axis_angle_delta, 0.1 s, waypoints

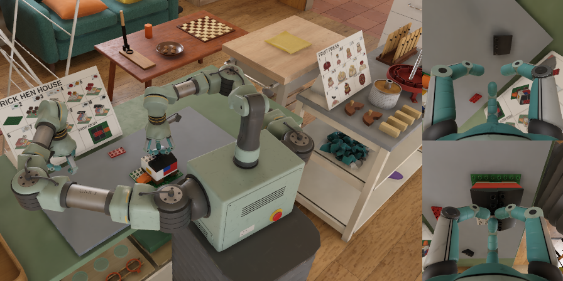R 439 45 951, 0 -2 -100, -93 38 -1, 10, tips 0 -14 132, 11 7 133, -11 6 133. L 529 357 950, 0 -1 -100, 31 95 -1, 33, tips 0 24 133, 21 -13 133, -21 -13 133. Base. Camera -549 553 1965, 61 -46 -65, -56 -83 6

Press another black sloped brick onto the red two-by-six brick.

right position: 0.9 -0.4 1.2; rotation: 0.12 -0.19 0.97 0.5; gripper: 1.3; thumb: 0.0 0.0 0.0; index: 0.1 0.0 0.0; middle: -0.2 0.1 0.0
left position: 0.0 0.1 0.0; gripper: 3.3; thumb: 0.0 0.0 0.0; index: 0.0 0.0 0.0; middle: 0.0 -0.1 0.0
base: 0.0 0.0 -0.1
